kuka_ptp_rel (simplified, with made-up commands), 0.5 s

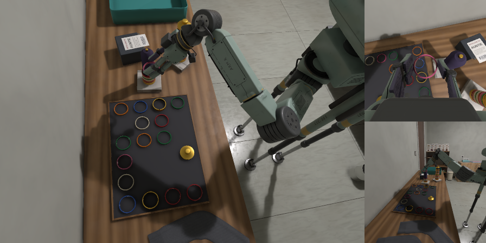R joints -43 107 66 100 101 85 134, 831 -105 240, 64 -10 -76, -22 -97 -6, 58. Torso joints 559. Base. Camera 881 383 841, -17 -39 -91, -98 20 9

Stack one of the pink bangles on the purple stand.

PTP_REL {A1 10.28, A2 2.81, A3 1.51, A4 -7.11, A5 -1.39, A6 -1.39, A7 2.31}
GRIP(56.7)
